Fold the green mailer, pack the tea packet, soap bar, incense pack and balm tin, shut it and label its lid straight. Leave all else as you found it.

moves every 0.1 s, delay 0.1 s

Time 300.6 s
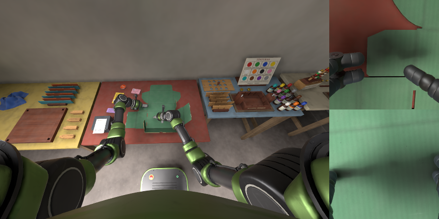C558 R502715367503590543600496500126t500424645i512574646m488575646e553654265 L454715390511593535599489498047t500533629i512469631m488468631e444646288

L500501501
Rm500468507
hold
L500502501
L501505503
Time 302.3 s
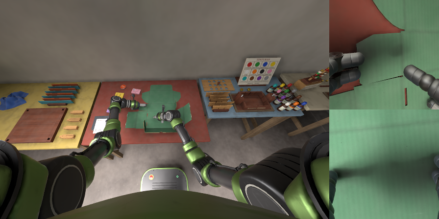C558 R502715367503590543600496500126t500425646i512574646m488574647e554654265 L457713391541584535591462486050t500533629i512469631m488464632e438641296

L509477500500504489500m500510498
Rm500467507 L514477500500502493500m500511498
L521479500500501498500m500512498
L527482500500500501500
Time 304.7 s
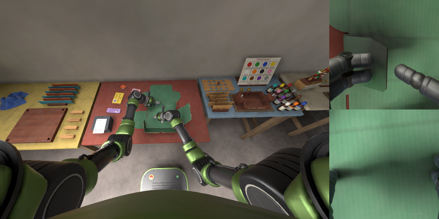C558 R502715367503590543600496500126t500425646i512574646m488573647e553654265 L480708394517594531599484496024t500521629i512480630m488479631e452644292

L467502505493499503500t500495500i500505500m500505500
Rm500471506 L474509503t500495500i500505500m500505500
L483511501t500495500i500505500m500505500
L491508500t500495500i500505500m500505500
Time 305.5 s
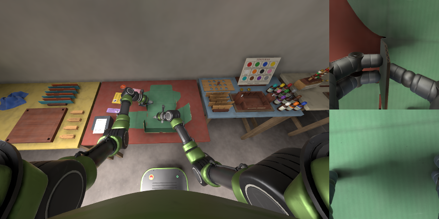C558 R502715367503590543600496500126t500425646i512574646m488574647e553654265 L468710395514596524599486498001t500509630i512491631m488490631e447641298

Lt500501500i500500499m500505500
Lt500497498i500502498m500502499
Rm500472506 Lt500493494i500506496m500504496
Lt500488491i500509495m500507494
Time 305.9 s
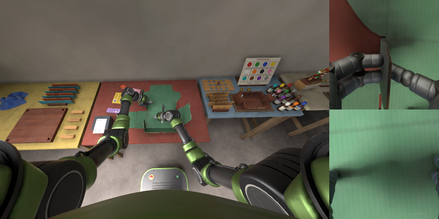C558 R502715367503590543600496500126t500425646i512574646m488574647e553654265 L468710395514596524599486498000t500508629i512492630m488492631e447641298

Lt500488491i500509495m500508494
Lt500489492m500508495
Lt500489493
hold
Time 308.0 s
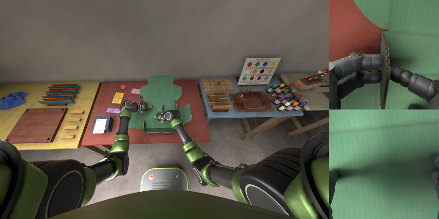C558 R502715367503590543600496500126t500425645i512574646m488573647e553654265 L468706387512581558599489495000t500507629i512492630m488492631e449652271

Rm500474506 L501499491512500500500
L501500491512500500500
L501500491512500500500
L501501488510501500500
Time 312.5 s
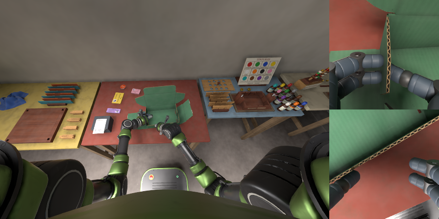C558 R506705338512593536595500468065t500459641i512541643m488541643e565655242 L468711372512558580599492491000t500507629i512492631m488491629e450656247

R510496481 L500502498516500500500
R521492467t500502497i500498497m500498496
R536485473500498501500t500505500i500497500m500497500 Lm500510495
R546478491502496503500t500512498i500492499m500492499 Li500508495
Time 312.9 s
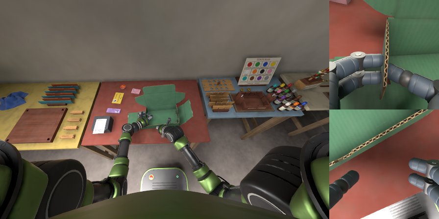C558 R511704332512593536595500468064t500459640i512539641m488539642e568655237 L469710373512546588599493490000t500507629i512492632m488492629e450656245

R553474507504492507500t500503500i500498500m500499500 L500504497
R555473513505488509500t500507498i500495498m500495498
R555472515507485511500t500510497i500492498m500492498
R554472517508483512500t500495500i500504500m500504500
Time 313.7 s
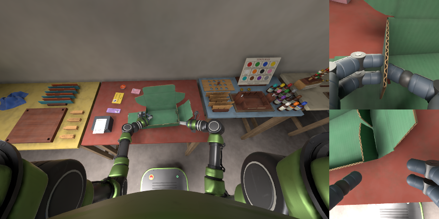C558 R548686342475585547596527502060t500461638i512538639m488538640e556654234 L468710373512547588599494490000t500507629i512492632m488492629e450656245

R553488530508483512500 Li500509494m500509496
R548497535507483512500
R535512541506486510500
R522525546504490507500
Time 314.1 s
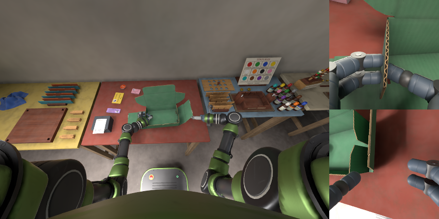C558 R563683351456576547590538522060t500461638i512538639m488538640e561656250 L468710373512547588599494490000t500507629i512492632m488492629e450656245

R510534548
R504536546501498501500
R500527532
hold
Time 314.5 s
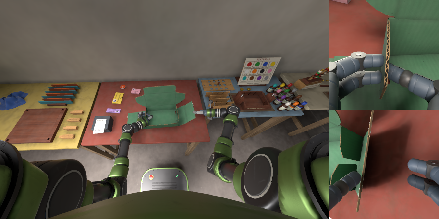C558 R566694368448572546586543529060t500461638i512538639m488538640e570653269 L468710373511547588599494490000t500507629i512493631m488492629e450655245

R499504504
hold
hold
hold
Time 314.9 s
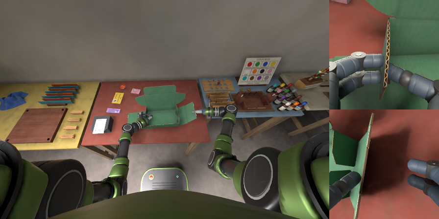C558 R566696370449573546586542529060t500461638i512538639m488538640e572652273 L468710373512547588599494490000t500507629i512493631m488492629e450656245

R503500511500497500500 Lt500485488i500513490m500512494
R504500520500494500500 Lt500483486i500515489m500514493
R491497518500494500500 Li500516488m500515492
R474494508t500500501i500501500 Lt500483486
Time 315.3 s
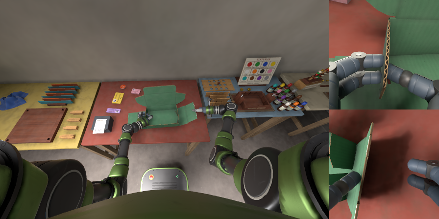C558 R567697374447573544585542532060t500461638i512538639m488538640e574650277 L468711373512547588599494490000t500507628i512493631m488492629e450656245

R461490499500499499500
R456486496500501498500
R455484495500501498500
R455484495499501498500t500499501i500501501m500502501
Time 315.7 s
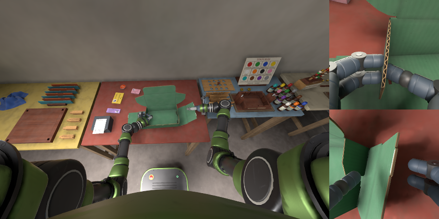C558 R555693374448574543585541533061t500460639i512539639m488538640e571651276 L468711372512547588599494490000t500507628i512493631m488492629e450655244

R456490495499502497500i500501502
R456498494499503496500t500498503i500502503m500502503
R455505493499503495500t500499502m500501502
R455509493499503495500t500497504i500503504m500503504
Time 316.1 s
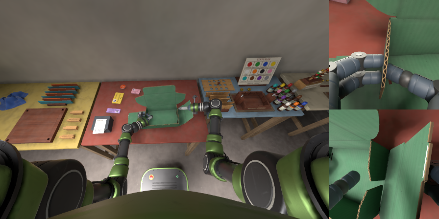C558 R538691373453577543588537530065t500459641i512541642m488541642e564653269 L468711372512547588599494490000t500507628i512493631m488492629e450655245

R459516493499504493500i500502504
R465522493499506491500t500497503i500502504m500502503
R474527494497506490500i500499503
R482529495496505491500t500503496i500496501m500498500
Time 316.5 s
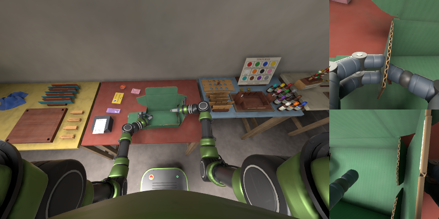C558 R527696371462581544592529524073t500456644i512547646m488545645e561654265 L468711373511547588599494490000t500507628i512494631m488491630e450656245

R490528498496504492500t500509499i500490500m500492500
R496533498495504493500t500518497i500483498m500484498 L500503498
R499538499496504494500t500524496i500477496m500478497 L504502499
R501541500498503495500t500523493i500479495m500480495 L508501501
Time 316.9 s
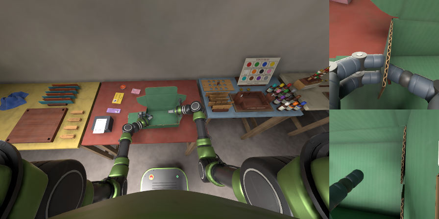C558 R525701372476588541597519517052t500467642i512537646m488536645e560654267 L468711374511546588599494491000t500507628i512493631m488491630e450656247

R500544501500503495500 L508501502t500483487i500516487m500515493
R499502504500500501500t500505498i500490497m500490497 L498503504499500500500
Rt500491503i500500499m500500499
Rt500477506i500511500m500511501
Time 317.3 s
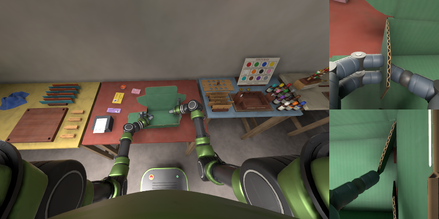C558 R526701372485592537598511514025t500485636i512527643m488527642e559654269 L469710374511548587599494491000t500507629i512493631m488492630e450655248

R498501502503499505500t500474505i500514500m500515501
Ri500514500m500514501
Rt500490501i500508500m500508500
Ri500503500m500503500
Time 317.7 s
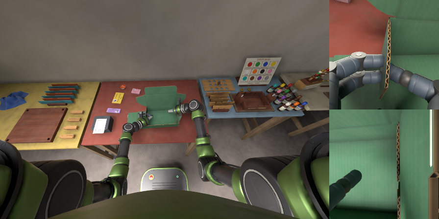C558 R525701371481590539598515515064t500459642i512540643m488541643e559654267 L469710373510548587599495491000t500507629i512493631m488492630e450656245

hold
R503499500502499503500t500502500i500498500m500498500
R508490500505499506500t500512498i500491499m500490499
R516479501507497509500t500504499i500497500m500497500
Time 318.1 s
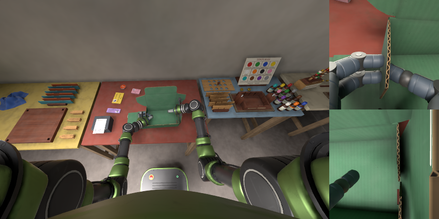C558 R526700371479590539597516515066t500458642i512542643m488541643e559654266 L469711373510548587599495491000t500507629i512493631m488492630e450656245

R526467501508495512500t500513498i500489499m500490499
R536461503508494514500t500520495i500483497m500484497
R542461504507493515500t500523493i500480496m500482496
R547466505506493514500t500515493i500486495m500487495 L501501499502500500500
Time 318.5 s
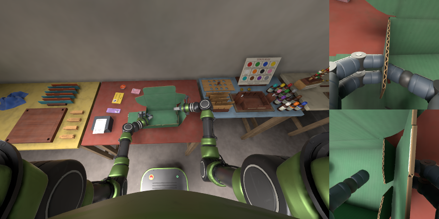C558 R534690372465582545593528522035t500476639i512529642m488528642e562654265 L469711373511548587599494491000t500507629i512493631m488492630e450656245

R551474506505493512500t500504494i500494494m500495494
R554486505504494510500t500484494i500508491m500508491
R556498505502495508500t500475503i500518500m500519500
R556509505501496506500t500478506i500518504m500518504
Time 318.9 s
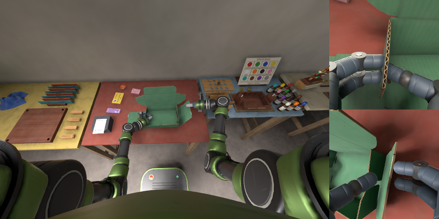C558 R554682374449572546586540532035t500474632i512526634m488526633e569652273 L469711373511548587599495491000t500507629i512493631m488492630e450656245

R555516504500497504500t500487506
R546516503500498502500
R528510501500499501500
R512504500
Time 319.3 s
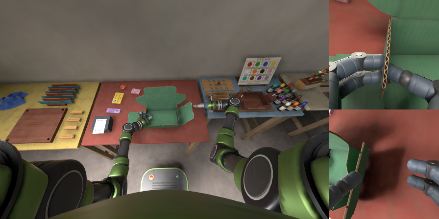C558 R569686376444570545583544535060t500461638i512538639m488538639e575649279 L468711373511548587599495491000t500507629i512493630m488492630e450655245

hold
hold
hold
hold
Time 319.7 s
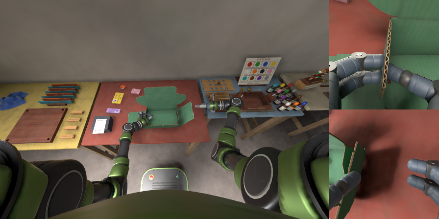C558 R570687376444570544583544535060t500461638i512538639m488538639e577648281 L469711373511548587599495491000t500507629i512493630m488492630e450655245

R498515493499502498500
R495528488498504496500
R482527487
R468515491499503498500
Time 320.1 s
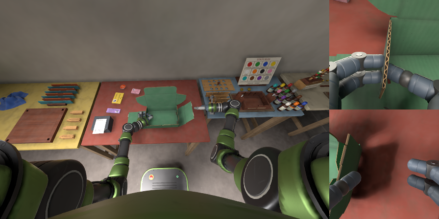C558 R569693374447572545585542532060t500461638i512538639m488538639e576649279 L468711373511548587599495491000t500507629i512493630m488492630e450655245

R458501495499502498500
R454492496t500499501i500501501m500501501
R454486497499501498500
R454485496499501498500t500498502i500502502m500502502
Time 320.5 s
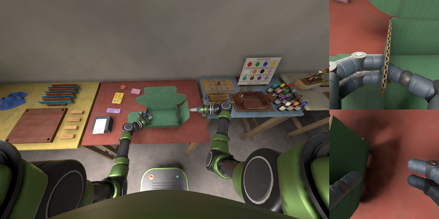C558 R554693372450574545587540529062t500460639i512539640m488539640e568652271 L469711373511548587599495491000t500507629i512493630m488492630e450655245

R454489496499502497500i500501501
R453496496499503496500t500498503i500501502m500502502
R453504496499503496500i500501501
R454509495499503495500t500496505i500503504m500503504
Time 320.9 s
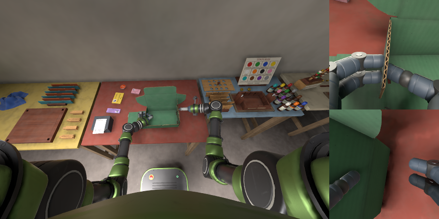C558 R540691371454577545589537527065t500459641i512540642m488541641e565654267 L469711373511548587599495491000t500507629i512493630m488492630e450655245

R458517495499504493500t500495505
R463523494498506490500t500492505i500502503m500502503 L500502499
R472528495497506490500t500494503
R481528496496505491500t500501496i500496496m500496496
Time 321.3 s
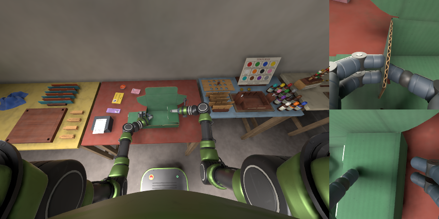C558 R527697370464581545593530521072t500455646i512543645m488544645e561655262 L468711373510548587599495491000t500507629i512494630m488492630e450656245

R491528498495504491500t500509499i500493499m500493499
R497527499495504492500t500520497i500487499m500487499 L501502498
R501525500495504492500t500528495i500481498m500481498 L505502499
R502522500496504492500t500525494i500480497m500480497 L508502499
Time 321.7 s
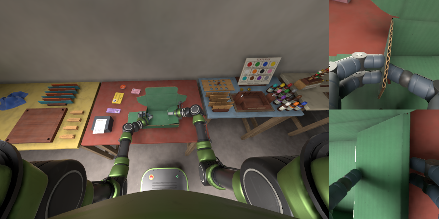C558 R524706369475587543597521514058t500464644i512539644m488539644e560655262 L469711373510548587599495491000t500507629i512494630m488492630e450656245

R502519500498504492500t500517494i500480495m500480495 L508502499
R502517500499503492500t500509495i500482494m500482494
R502515499500503493500t500509494i500487495m500486495
R503514498501504493500t500510493i500488495m500488495 Lt500483487i500518487m500514492
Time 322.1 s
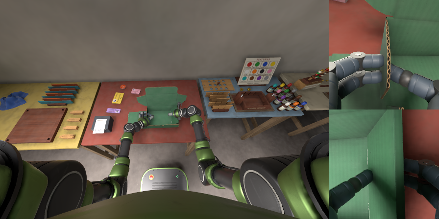C558 R526710370486589542599511510034t500478639i512529640m488529640e559655263 L470711373510548587599495491000t500507629i512492630m488492630e450656245

R504513497501504494500t500510493i500489495m500489495
R505512497502503494500t500511493i500489494m500489494
R506511497502503495500t500520478i500477482m500477482
R506511496502503495500i500478483
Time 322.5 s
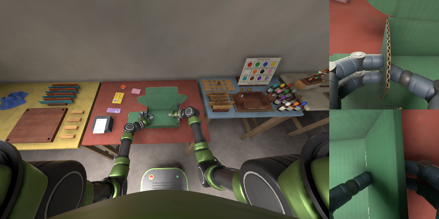C558 R527711371494589546600503506032t500478635i512526637m488526637e559655262 L471711373510548587599495491000t500507629i512492630m488492630e451656245

R507509497502503495500t500519482i500480485m500480486
R506506498502503495500t500519487i500483490m500484491
R506505498502503495500
R506505499502503495500
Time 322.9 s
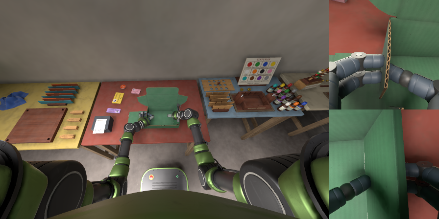C558 R529713370500588548600499503029t500476627i512523631m488522631e559655259 L471711373510548587599495491000t500507629i512493630m488492630e450656245

R506505499502502496500
R507505499502502496500t500519491i500484492m500485493
hold
hold
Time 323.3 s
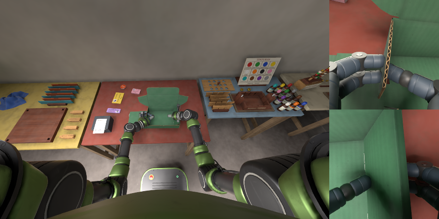C558 R530713370503587549600496502029t500477627i512523632m488522631e559655258 L471711373510548587599495491000t500507629i512494630m488492630e450656245

hold
R504506500501501498500
R505507500505501498500
R505510500510502498500
R504512500512502498500
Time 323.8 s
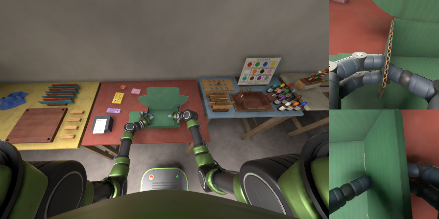C558 R530713370503585552600496501028t500477626i512523632m488522631e560655256 L471711374510548587599495491000t500507629i512494630m488492630e450656246

R504514500512501498500t500518491i500483491m500484493
R505514500508501498500
hold
R503514499501500500500
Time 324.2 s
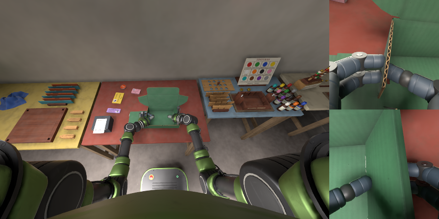C558 R530713371503578562600496501028t500478625i512523632m488522629e560656253 L471711374510548587599495491000t500507629i512494630m488492630e450656246

R502515499500499501500
R502517499500499501500
R502519499
R502521499
